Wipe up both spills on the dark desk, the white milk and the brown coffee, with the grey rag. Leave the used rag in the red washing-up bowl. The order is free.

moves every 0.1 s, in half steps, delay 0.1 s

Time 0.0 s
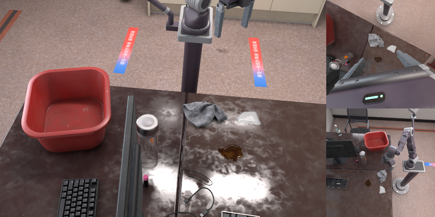C547 R561671503499600496584503554110e515609547

hold
R498512495499510497500
R497530487499528493495
R493550479498548486500
R492566471498564481491
R490574466497572479500
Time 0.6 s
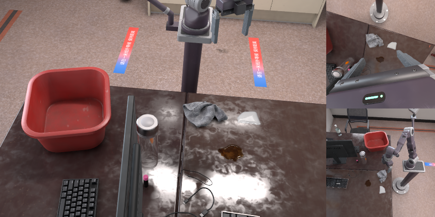C547 R560680499506600495596496527109e513609548

R489576463499576479490
R488576462500576478500
R488576462503574477496
R487578464504574475500
R487578464506574474497
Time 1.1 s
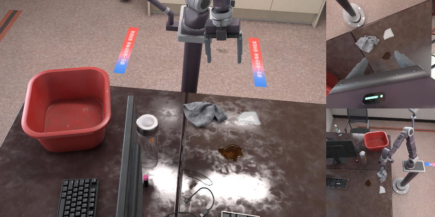C547 R557697491518598489593479471095e512610547

R485578468509576473500
R485578472512574472497
R483576480512572472500
R482576487514572471496
R479578496517572470500
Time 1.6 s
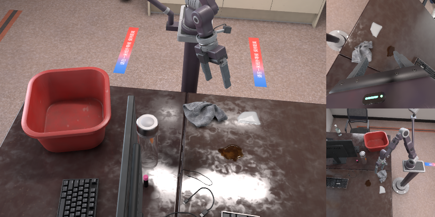C547 R553719484534592481545467417085e510615538

R479578503520570470497
R478576513522568469500
R478576522523568467497
R479574529525566468500
R479574537525562468500
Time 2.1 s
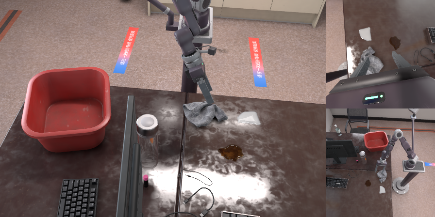C547 R548736487545586475488479403079e504623531

R482564536523554471500
R485552530521542477500
R491530518513526487500
R496514507
hold
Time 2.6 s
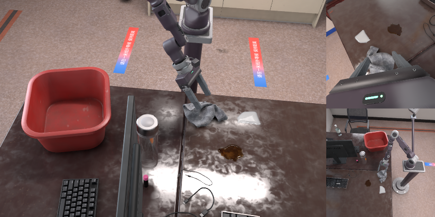C547 R545749493552580471451500413079e490638527

R500500500500500500500
hold
hold
R503518504500506500500
R507540508500512500500
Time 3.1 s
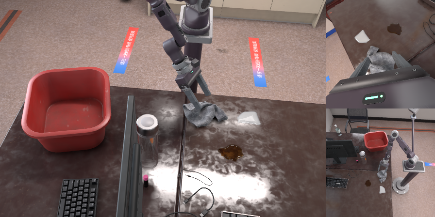C547 R545749493552580470450500413079e489638527

R511562514500518500500
R512574517500522500500
R511572514499520502500
R509562509499512502500
R505548503
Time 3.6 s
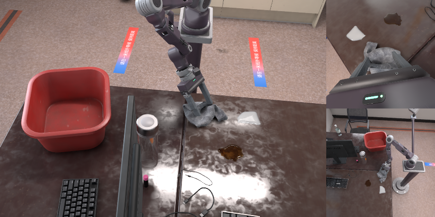C547 R548765497547580462437500422079e490653516

R503536499502502501500
R503520499
R501508498
R501504498500500500490
R501504498499500502490
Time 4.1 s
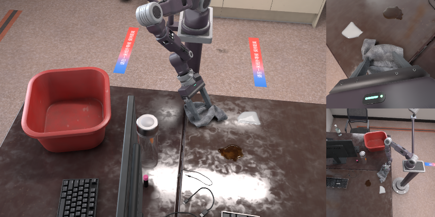C547 R548771497546580462436501423079e491662513

R501504498499500502490
hold
hold
R498504499497500501490
R499504497497500501490
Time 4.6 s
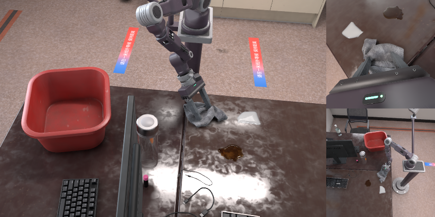C547 R548771497547580463436501423069e490662513

R499504497499500502490
hold
R499504497499500502490
R498504499499500502490
R498504499499500502490
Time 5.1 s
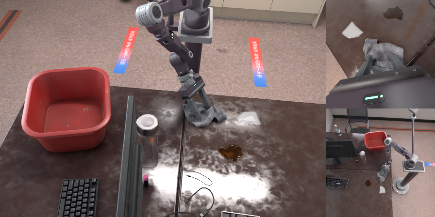C547 R549771497547580463436501423058e490662513

R499504497498500504490
R499504497498500504490
R499504497499500502490e495508502
R499504497497500501490e492508503
R499504497497500501490
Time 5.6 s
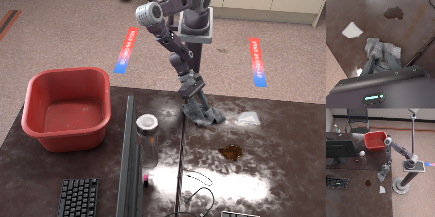C547 R549771497546580463436501423040e490662513

R498504499499500502490
R499504497499502502490
R497504496499502502490
R499504497499500502490
R499504497499500502490
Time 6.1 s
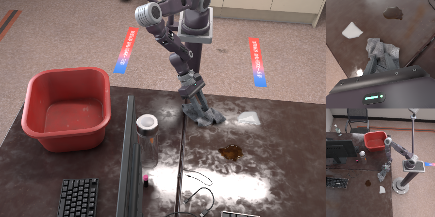C547 R549771497546580462436500423030e490662513

hold
R498504499500500500490
R498504499500500500490
R499504497499500502494
R499504497499500502495
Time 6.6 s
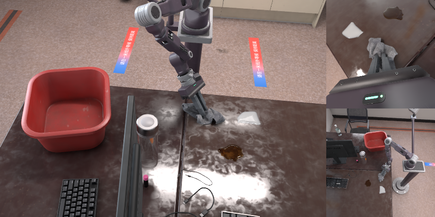C547 R548771497546580462436500423006e490662513

hold
hold
hold
R498504499500500500490
hold
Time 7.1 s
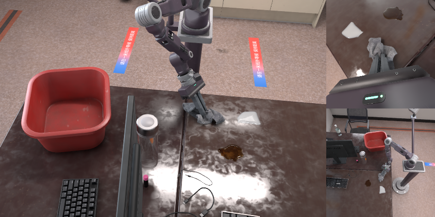C547 R548771497546580462436500423006e490662513

hold
hold
hold
hold
R510484498
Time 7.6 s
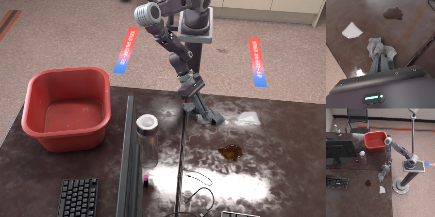C547 R548771497547580462436500423005e489662513

R519458498
R533430496500498500500
R545418496500496500500
R564426492
R583444490498494499500
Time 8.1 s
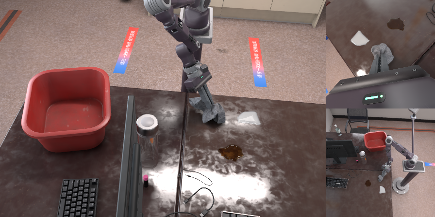C547 R557756495546581463437500422005e502646513

R595470489499494497500
R597492490499494497500
R580504493
R559506494500496500500
R530504497e521508490
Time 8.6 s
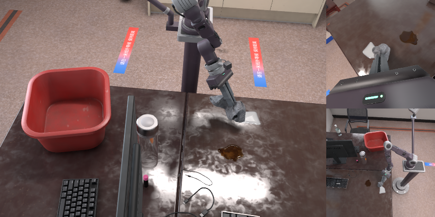C547 R577753493548580464440500420005e522643506

R512502499e500506496
Re494504499
hold
hold
hold
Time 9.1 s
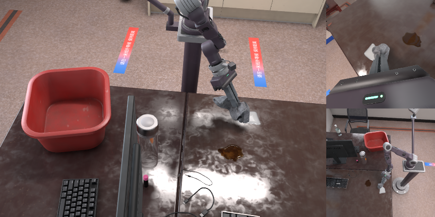C547 R579753493548580464441500419005e522644505

hold
hold
hold
R507520499
R517544497
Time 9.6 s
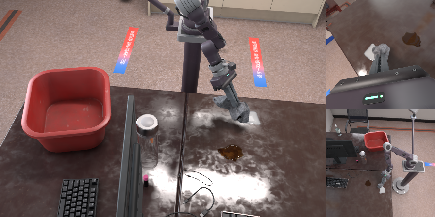C547 R579754493548580464441500419005e522646505

R524568496500498500500
R524576496
R516570499
R512552499
R531528487499500497500
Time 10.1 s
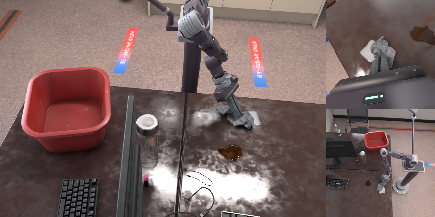C547 R584771492549580465441500419005e526664497

R561510472497500496500
R588508459497500496500
R598508455497500496500e580512493
R598508455497500496500
R584508466497500496500
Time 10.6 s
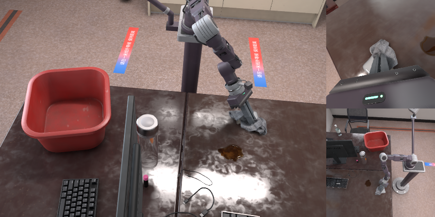C547 R602771484551578463441500419005e542665496

R536508500
R481508538500500500500
R444508568504500502500
R427510580506500505500
R427508578506498505500e453518496
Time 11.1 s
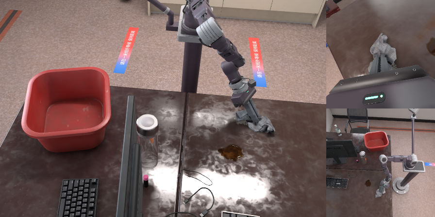C547 R599771492551577462441499419005e539667495

R439508568506498505500e462518496
R487508534504500504500e501512498
R540508496501500503500
R582508470500498500500
R598508455498500495500
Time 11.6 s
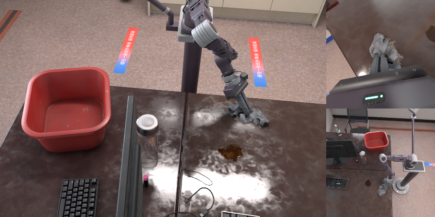C547 R597771498549579464441499419005e538669495

R598508455498500495500
R584508466497500496500
R534508499e524514501
R481508538500500500500e487522494
R444508568504500502500e466526492
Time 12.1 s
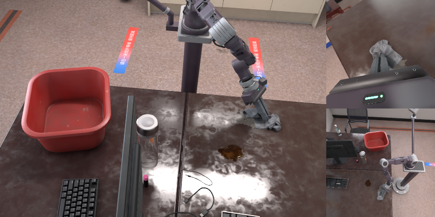C547 R612771493552576462441499419005e551669496

R427510580506500505500e466524492
R426510577505500507500e470526494
R439508568505500507500e480526495
R487508534
R541508494502498501500
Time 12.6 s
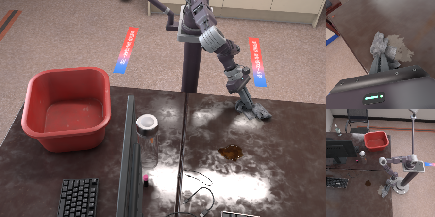C547 R599771508550578463441500419005e545674494

R578508465501498498500
R589508446497500496500
R589508442497500496500e547494510
R572508449497500496500
R520508479
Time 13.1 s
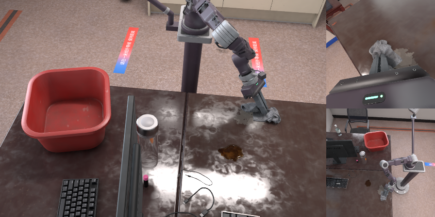C547 R617771498551578463441500419005e557670497

R463508511500500500500
R420508534503500504500
R402508545e438514489
R403508546505500507500e437516491
R418508535
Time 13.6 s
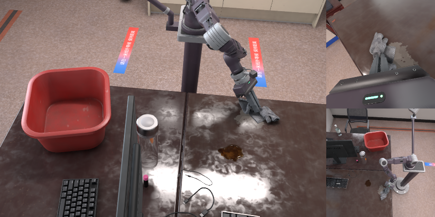C547 R602771504551578463442500419005e545672495

R467508499
R517508462501500503500
R555508431497502501500
R572508420495500497500
R574508419496500496500
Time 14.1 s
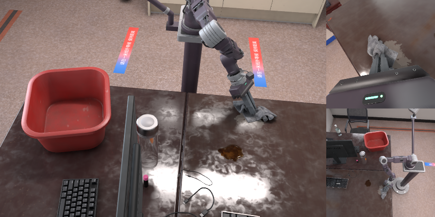C547 R605771496551578464442500419005e547668495

R559508431
R510508467e496506498
R455508504499500502500e459512493
R418508530501502503500e432512493
R402508543504502506500e428506495
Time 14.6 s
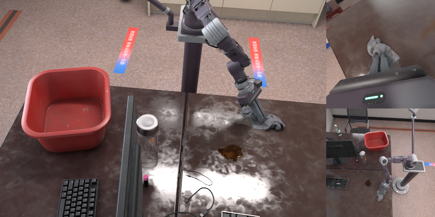C547 R604771491552577463442500419005e543668495

R404508544505500507500
R416508534505500507500
R464508500503500504500
R517508462
R555508431497500501500
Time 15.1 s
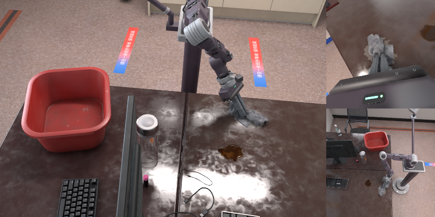C547 R592771494550579465442501419005e533666496

R573508420496500498500
R573508420496502496500
R562508430496502496500
R513508466e499512497
R457508505499500502500e456510498
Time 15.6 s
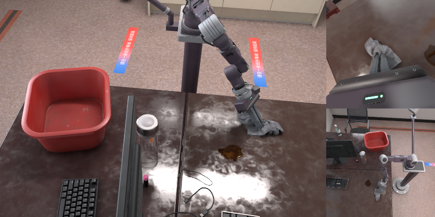C547 R605771479552577463442500419005e543664496

R416508529503500504500
R402508545505500507500
R402508545505500507500
R417508537
R464508500
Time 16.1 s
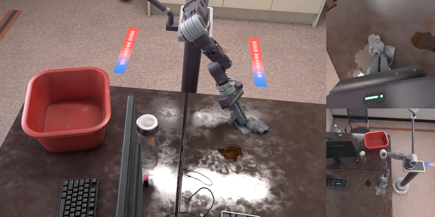C547 R587771486551578464442500419005e528664497

R519508462501500503500
R557508435497502501500
R578508429496502498500
R581508436496500496500
R575508444e555520494
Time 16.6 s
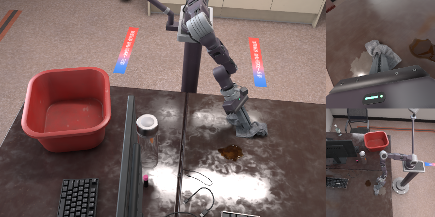C547 R596771475551578463441500419005e537663496

R549508464497500496500e531518496
hold
hold
hold
R496484496500504500500
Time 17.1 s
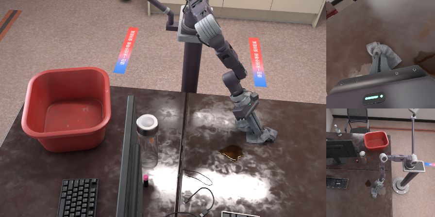C547 R602771470552577462441500419005e540664496

R486458493500506500500
R473426487500510500500
R461412485500514500500
R439424478500520500500
R419452470500526500500
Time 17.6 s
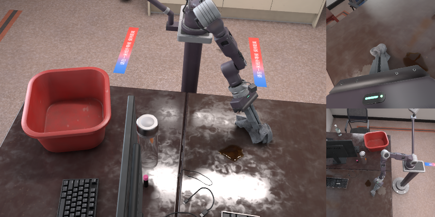C547 R594755467548577457433500425005e536648501

R409498468500530500500
R412538470500532500500e445538488
R426568474500526500500
R441580479500520500500
R466572487499512502500
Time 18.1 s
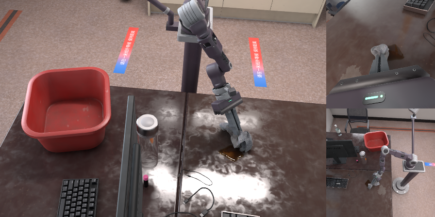C547 R574764460538577448419501442005e524657499

R487554491
R505530471
R520512447498502499500
R530510421496502498500
R537510413
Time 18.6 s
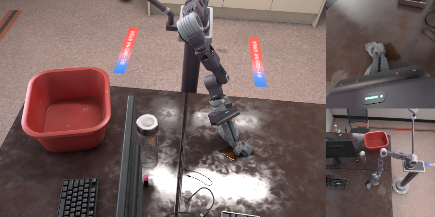C547 R576770451537576446417500444005e527664497

R536510415496500498500
R530510428
R501510471
R470510516499502502500
R444512550503502504500
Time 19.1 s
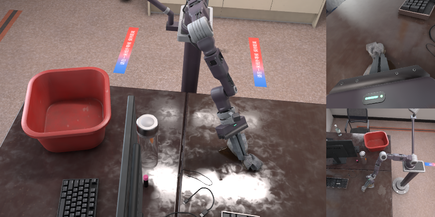C547 R579770439538574445417500444005e534666496

R434510565e429492512
R435510568507500504500e432492515
R444510555507500504500e446494513
R472510511
R502510465501500503500
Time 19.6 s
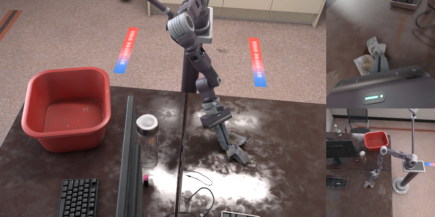C547 R566771452537576446417500444005e518664499

R522508430
R536508415496500500500
R538508416496500498500
R530508428496502498500
R499508470
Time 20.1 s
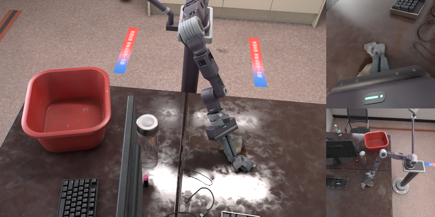C547 R571771436537575446417500444005e526666496

R469510518499500502500
R444510550503500504500
R435510568
R436510566507500504500
R444510555507500504500
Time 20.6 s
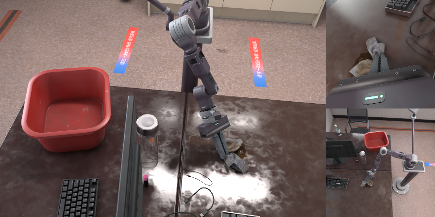C547 R560771443537575445417500444005e515665499

R472510511505500503500
R504510466502500501500
R527508433
R544508421496500500500
R549508424
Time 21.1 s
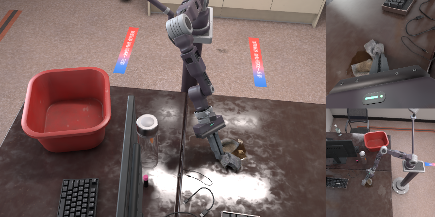C547 R561771436537576446417500444005e520666498

R544508439496502498500
R521508484
R494508535500500500500
R476510571504500502500
R468510587507500504500e447482516
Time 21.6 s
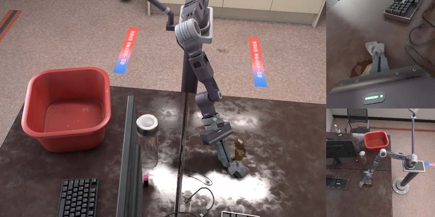C547 R564771433537574444417499445005e524668497

R469510589e449484517
R475510577507498504500e462488514
R504510533506498501500
R536510487504498500500
R563508455501498498500
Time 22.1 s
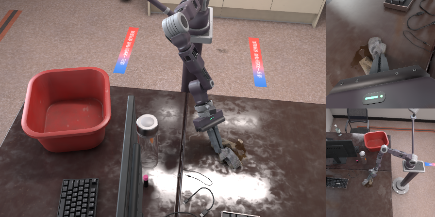C547 R561771446536576446417500444005e516664499

R572508437496500498500
R572508437
R563508451496500498500
R532508494
R500510540502500501500
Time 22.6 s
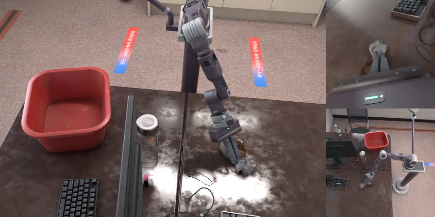C547 R574771435537574444417499444005e530667496

R480510575
R469510589508500502500
R467510589
R476510575507500504500
R505510534505498503500
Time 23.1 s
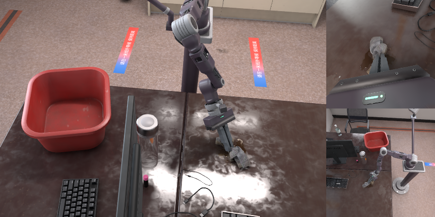C547 R568771451536575445417500445005e521665498

R537510489504498502500
R562508457501498498500
R571508439
R570508437497500496500
R561508450e556526490
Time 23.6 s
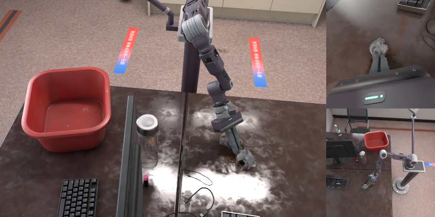C547 R579771443537575445417500444005e533665496

R532508494e520516496
R502510541500500500500e485504499
R480510575504500502500e462496504
R469510589507500504500
R467510589
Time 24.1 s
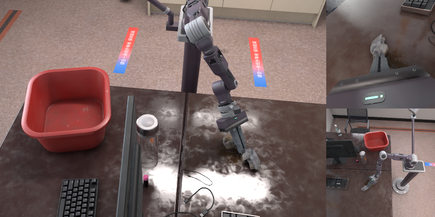C547 R580771451536575444417499445005e529665496

R475510577507498504500
R504510533
R535510488504500500500
R557508453501500498500
R563508433497500496500
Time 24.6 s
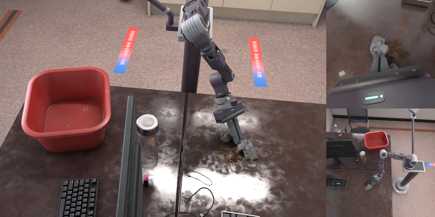C547 R582771456536576446417500445005e532664496

R557508430
R549508437496500498500
R532508458
R516508481498500499500
hold
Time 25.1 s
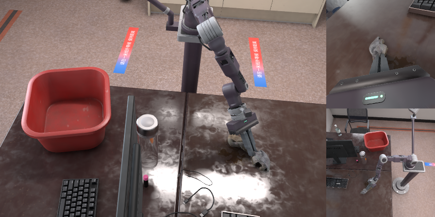C547 R591771444537574444417500444005e542666496

hold
R481508520502500501500
R455506545
R434506565505500503500e427492504
R429506574507500504500e427490508
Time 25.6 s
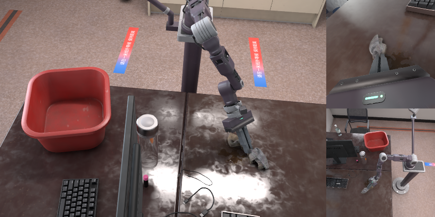C547 R586771449537574444417500444005e537666496

R430506572506500505500e432492511
R438506561e445494511
R472506511e482496504
R507506459502500501500
R530504419498500499500
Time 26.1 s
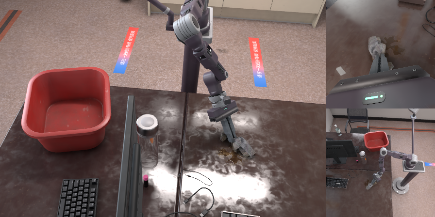C547 R574771459536576446417500444005e522664498

R540504406496500498500
R542504407495500497500
R535504421
R504504470
R470506525502502501500
